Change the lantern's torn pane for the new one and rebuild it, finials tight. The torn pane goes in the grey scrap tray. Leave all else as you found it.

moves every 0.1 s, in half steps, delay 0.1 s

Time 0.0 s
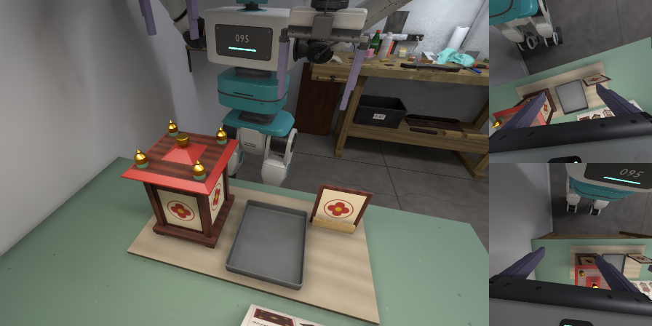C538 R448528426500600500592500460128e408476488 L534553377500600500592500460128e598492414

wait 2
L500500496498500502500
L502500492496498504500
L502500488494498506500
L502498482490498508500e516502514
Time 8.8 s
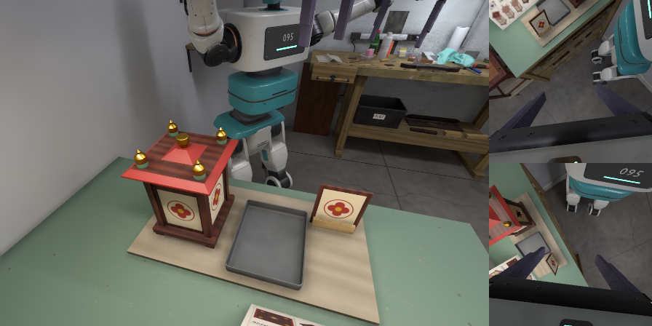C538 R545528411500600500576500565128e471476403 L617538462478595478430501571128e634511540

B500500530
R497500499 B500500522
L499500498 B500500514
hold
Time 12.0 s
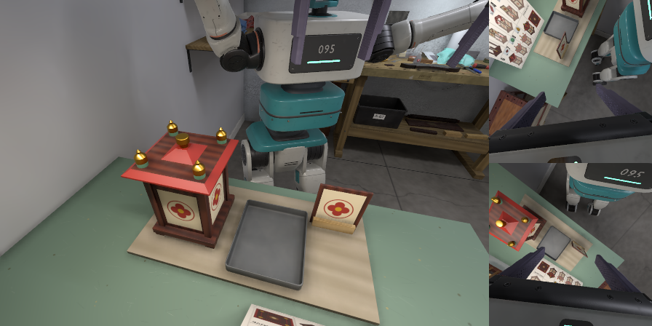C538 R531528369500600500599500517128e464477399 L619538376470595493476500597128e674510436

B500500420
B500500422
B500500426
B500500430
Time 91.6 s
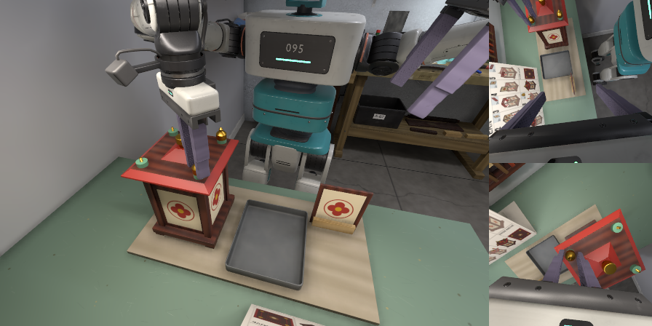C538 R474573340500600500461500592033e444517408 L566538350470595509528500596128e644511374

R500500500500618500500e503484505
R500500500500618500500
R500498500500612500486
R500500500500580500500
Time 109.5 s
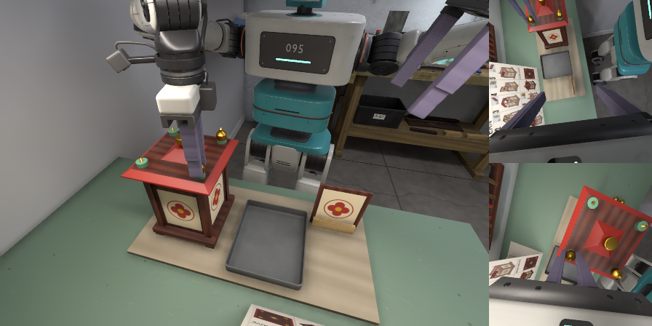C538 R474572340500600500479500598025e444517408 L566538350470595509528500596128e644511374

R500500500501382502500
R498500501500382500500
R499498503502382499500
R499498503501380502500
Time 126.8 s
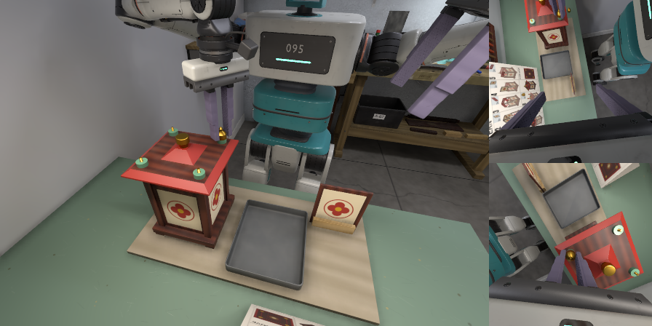C538 R483573372500600500438500422025e428513424 L566538350470595509528500596128e644511374

R500500500501380502500
R500500500501380502500
R500500500500382500500e497516495
R500500500502382499500
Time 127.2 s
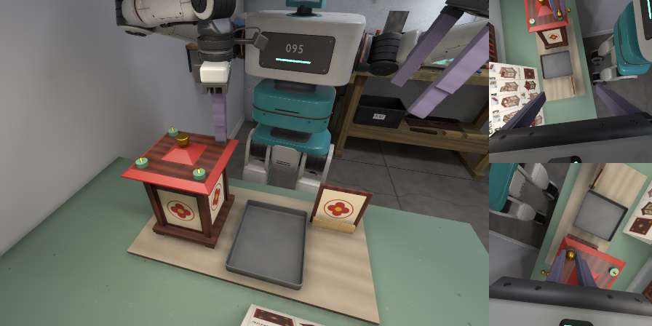C538 R483573372500600500511500401025e428516422 L566538350470595509528500596128e644511374

R500500500500382500500
R500500500500382500500
R500500500501380502500e500512496
R500500500501380502500
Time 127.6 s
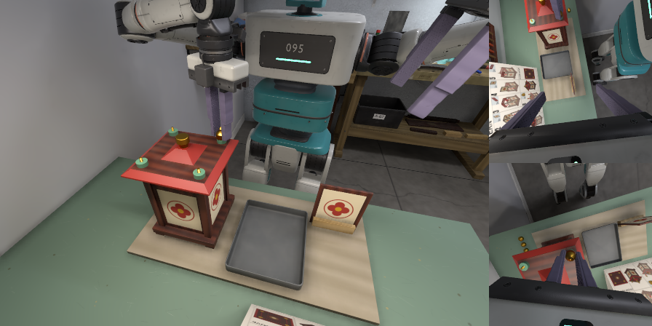C538 R483573372500600500590500456025e427521421 L566538350470595509528500596128e644511374

R500500500501388502510
R500500500500420500508
R500500500500456500500
R500500500500482500500
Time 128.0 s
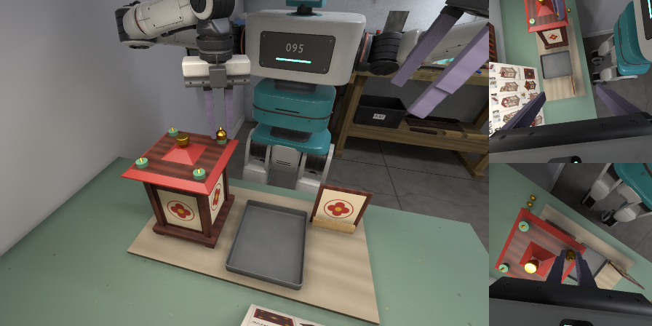C538 R483573372501600500597500524025e427523420 L566538350470595509528500596128e644511374

hold
hold
hold
hold
R500500500500532500500
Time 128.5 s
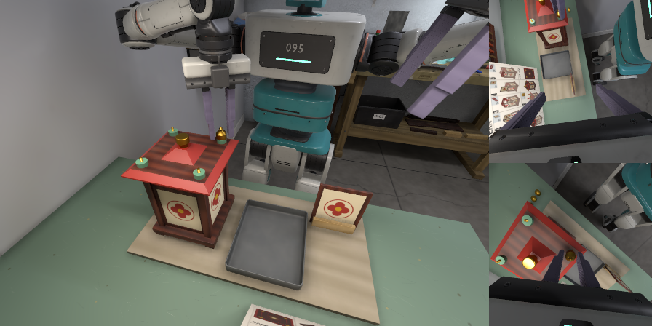C538 R483573372500600500596500529033e427523420 L566538350470595509528500596128e644511374

R500500500500568500500e502486503
R500500500500596500500
R500500500500612500500
R500500500500618500500
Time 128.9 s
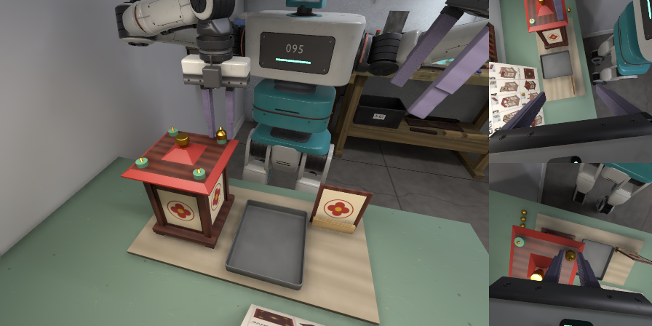C538 R483573372500600500593500464033e427521421 L566538350470595509528500596128e644511374

R500500500500618500500e501480506
R500500500500618500500
R500500500500618500500
R500500500500618500500
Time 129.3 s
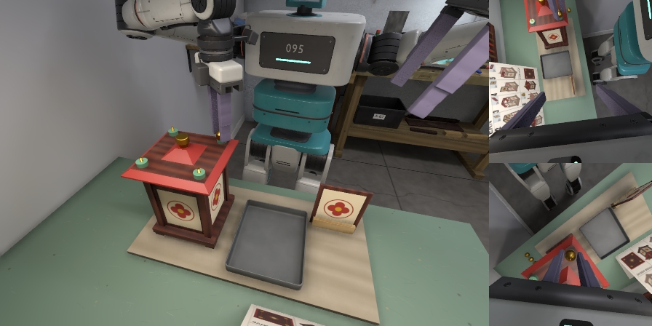C538 R483573372499600500530500405033e428517422 L566538350470595509528500596128e644511374

R500500500499618498500e501478509
R500500500499620498500
R500500500500620500500
R500500500500618500500
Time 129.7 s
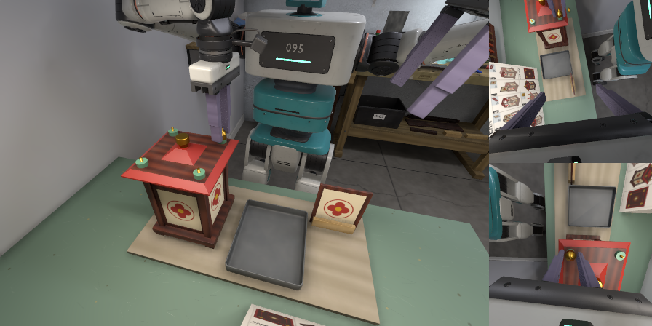C538 R483573372500600500444500417033e428513423 L566538350470595509528500596128e644511374

R500500500498618501500e503476510
R498500501498618501500
R500500500500618500500
R500500500499618498500
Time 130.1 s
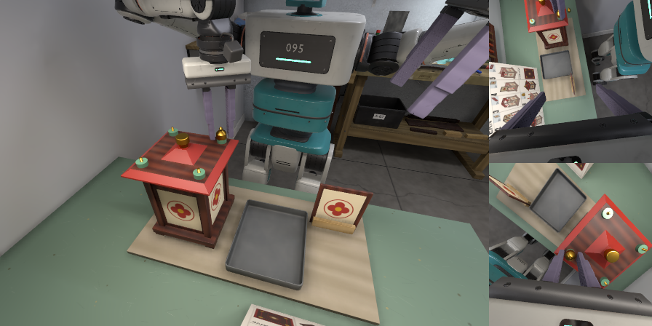C538 R482573372500600500400500491033e429508425 L566538350470595509528500596128e644511374

R500498500499618498500e509472511
R500500500500620500500
R502500499500620500500
R500500500500618500500
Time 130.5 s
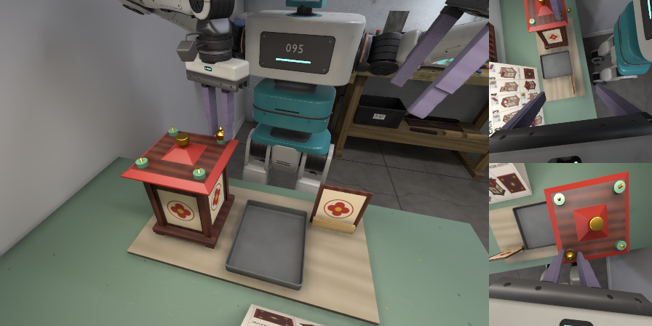C538 R483573372500600500431500573033e431503427 L566538350470595509528500596128e644511374

R498500501500618500500
R501500502500618500500e515468510
R500500500500612500486
R500498500500580500500
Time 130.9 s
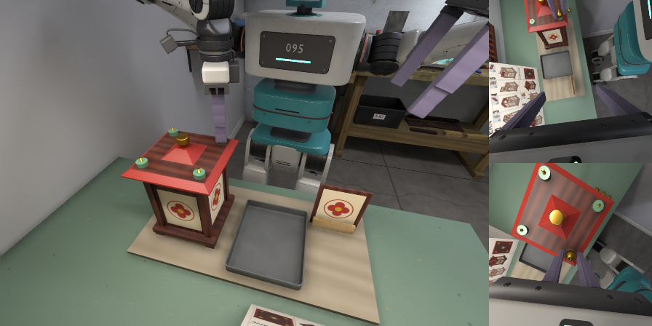C538 R483573372500600500511500599033e434496429 L566538350470595509528500596128e644510374

R500500500500538500500
R500500500500484500500
R500500500500440500500
R500500500500408500500
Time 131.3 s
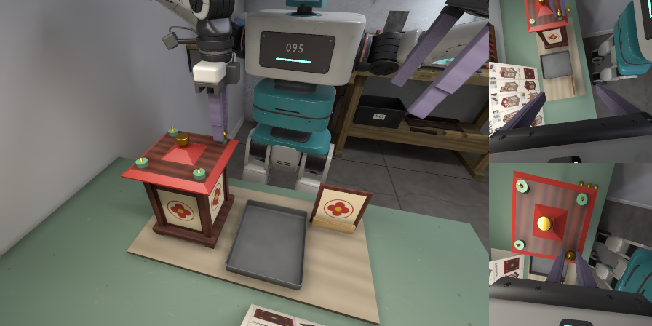C538 R483573372500600500507500600025e433497429 L566538350470595509528500596128e644511374

R500500500500388500500
R500500500500382500500
R500500500500382500500e491522494
R500500500500382500500
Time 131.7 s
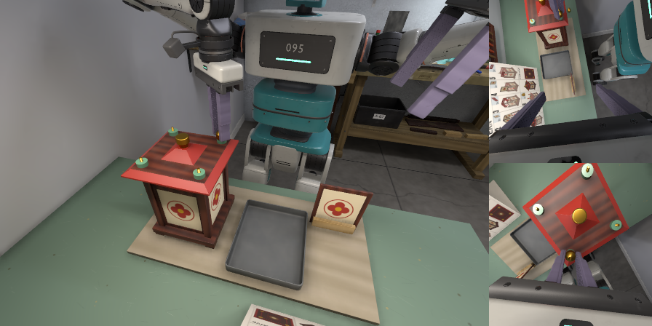C538 R483573372500600500429500570025e431503427 L566538350470595509528500596128e644511374

R500500500501382502500
R500500500501380502500
R500500500500380500500
R500500500500382500500e494518494
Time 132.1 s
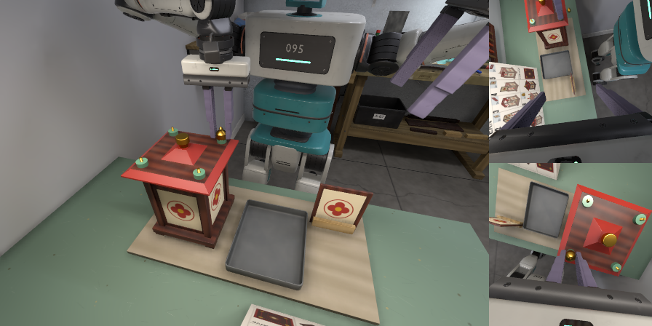C538 R483573372500600500401500488025e429509425 L566538350470595509528500596128e644511374

R498500501500382500500
R498500501500382500500
R498500501500382500500
R498500501501380502500
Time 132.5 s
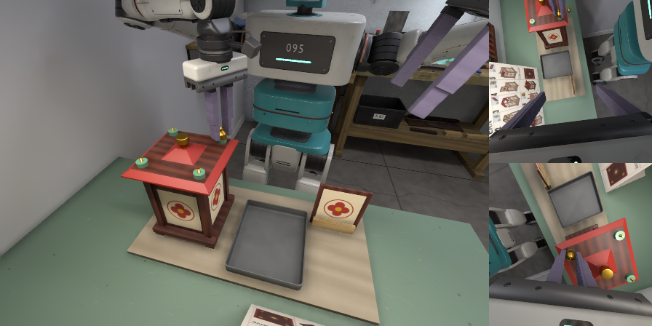C538 R483573372500600500447500415025e428513423 L566538350470595509528500596128e644511374

R500500500501380502500e499514494
R500500500500382500500
R500500500500382500500
R500500500501382502500
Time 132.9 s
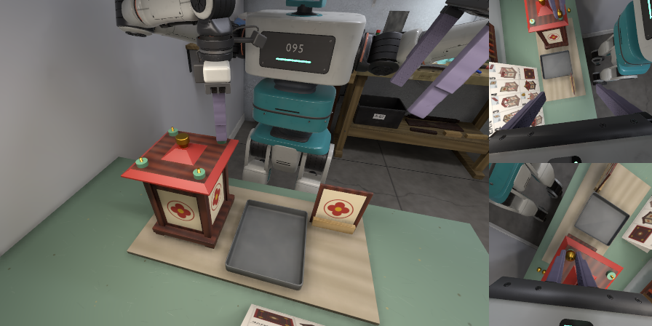C538 R483573372500600500522500402025e427516422 L566538350470595509528500596128e644511374

R500500500500382500500
R500500500500380500500e500514496
R500500500501380502500
R500500500501382502500
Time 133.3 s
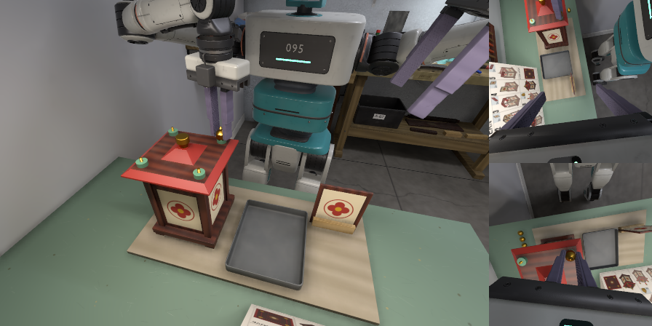C538 R483573372500600500594500467025e427521421 L566538350470595509528500596128e644511374

R500500500500388500510
R500500500500420500508e502504496
R500500500501462502500
R500500500501514502500
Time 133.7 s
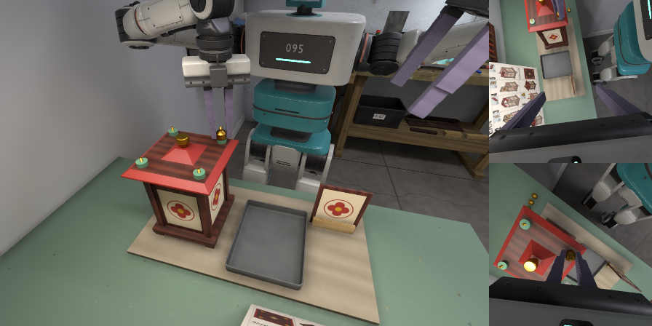C538 R483573372500600500597500525031e427523420 L566538350470595509528500596128e644511374

R500500500500560500500
R500500500500594500500
R500500500500610500500
R500500500500616500500e500480507
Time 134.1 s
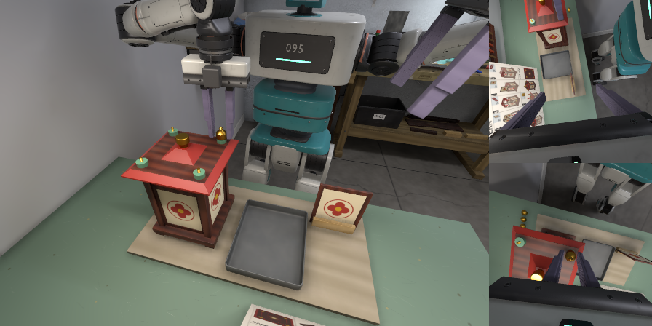C538 R483573372500600500593500464033e427521420 L566538350470595509528500596128e644511374

R500500500500618500500
R500500500500620500500
R500500500499620498500
R500500500498618501500e501480509
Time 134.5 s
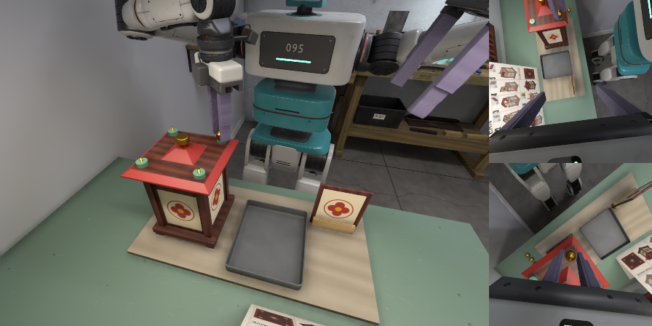C538 R483573372500600500530500405033e427517422 L566538350470595509528500596128e644511374

R500500500500618500500
R500500500500618500500
R499500498500620500500
R500498500500620500500e503474510
